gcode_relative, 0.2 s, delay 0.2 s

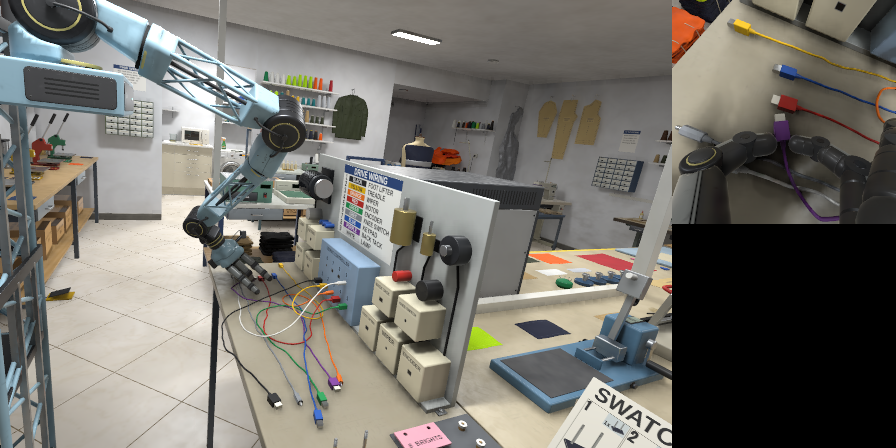R 530 294 13, 62 5 -78, 25 -96 15, 13, tips 0 -21 158, 30 125 157, 0 16 160, -30 125 157. Base. Camera 230 -982 565, 43 87 -24, 90 -41 11

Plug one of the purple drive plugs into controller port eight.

G91 G1 X0.0 Y0.0 Z0.0 A0.0 B0.0 C0.0 S0.0
M100 (thumb) 0.0 3.2 -1.2
M100 (index) 0.0 -6.0 4.4
M100 (middle) 0.0 -3.4 -1.9
M100 (ring) 0.0 -3.8 2.8
